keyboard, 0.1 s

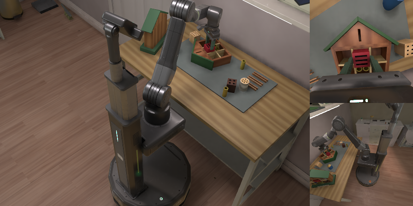R 337 1279 1603, -1 100 0, -36 -1 93, 50. Base. Camera 1387, 0 75 66, 100 0 0

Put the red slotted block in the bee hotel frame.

> f6 x8
